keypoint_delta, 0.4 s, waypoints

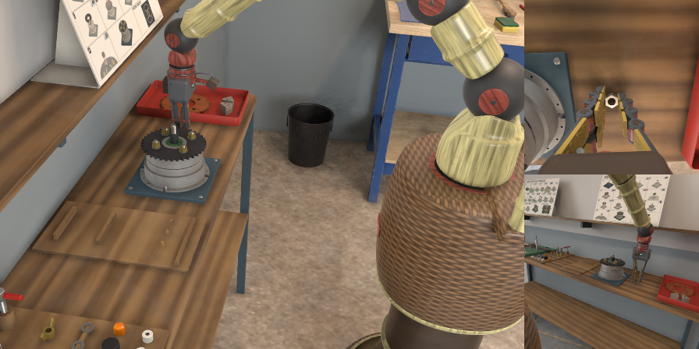R -165 775 1370, 0 100 0, 13 0 99, 18. Base. Camera 800, 3 54 84, 100 -6 0

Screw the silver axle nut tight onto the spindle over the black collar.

R500431475516501506484501491 B500500500
